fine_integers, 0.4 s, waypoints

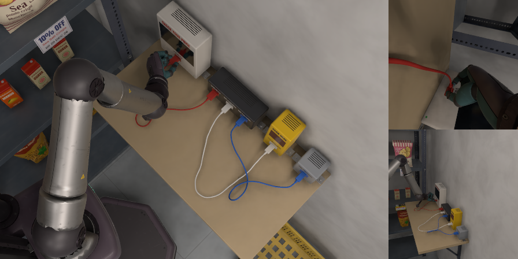R 571 332 47, 86 15 -48, -18 98 0, 5, tips 20 33 124, 16 62 126, 7 45 63, -10 43 56, -22 42 51. Camera 269 -247 1275, 18 27 -95, 83 -56 0
57128,33213,4737,-1869,20697,1046,501,1970,3348,12372,1597,6217,12560,654,4480,6256,-1034,4271,5617,-2211,4151,5098

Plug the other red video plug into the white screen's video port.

58441,33041,4676,-1880,20539,1138,0,1970,6742,10770,2268,2627,10672,647,4485,6323,-1066,4214,5681,-2157,4149,5132
